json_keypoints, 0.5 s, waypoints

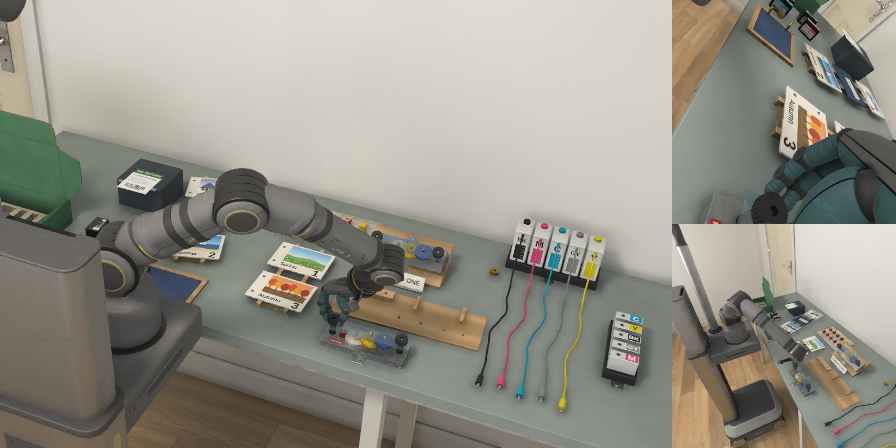R 295 -331 53, 0 -1 -100, 42 91 -1, 19, tips 13 24 105, 20 55 105, 5 55 105. Base. Camera -949 -703 1166, 79 24 -56, 34 -94 7
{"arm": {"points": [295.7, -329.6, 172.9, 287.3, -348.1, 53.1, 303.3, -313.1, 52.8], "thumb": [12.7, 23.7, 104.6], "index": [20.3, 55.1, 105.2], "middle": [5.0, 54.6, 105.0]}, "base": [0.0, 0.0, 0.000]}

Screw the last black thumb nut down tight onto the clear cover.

{"arm": {"points": [296.5, -330.9, 172.7, 285.3, -330.6, 52.7, 306.7, -329.8, 52.6], "thumb": [15.1, 43.2, 97.4], "index": [18.5, 45.8, 102.6], "middle": [5.0, 45.6, 101.5]}, "base": [0.0, -0.1, 0.000]}
